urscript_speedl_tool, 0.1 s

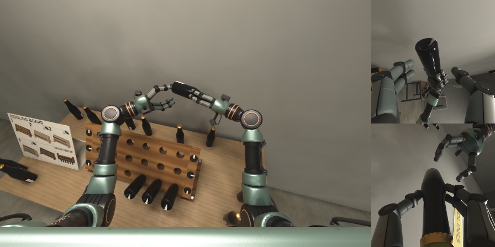R 46 384 457, -79 1 61, -50 -59 -63, 41, tips 0 -29 145, 12 29 146, -12 28 146. L -67 387 460, 89 -7 45, 1 -98 -17, 74, tips 0 46 145, 12 -45 147, -12 -45 147. Base. Head 0 52. Camera 862, 0 78 62, 100 0 0

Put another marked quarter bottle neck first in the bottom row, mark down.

speedl(in_tool([-0.024, 0.020, 0.016, -0.04, -0.13, -0.06]), a=5) # right
rq_move(203) # right
set_thumb([0.000, 0.000, 0.000]) # right
set_index([0.000, 0.000, 0.000]) # right
set_middle([0.000, 0.000, 0.000]) # right
speedl(in_tool([0.013, 0.022, 0.028, -0.05, 0.09, -0.24]), a=5) # left
rq_move(105) # left
set_thumb([0.000, 0.000, 0.000]) # left
set_index([0.000, 0.000, 0.000]) # left
set_middle([0.000, 0.000, 0.000]) # left
set_base([0.000, 0.000, 0.00])
set_head([0.00, 0.00])
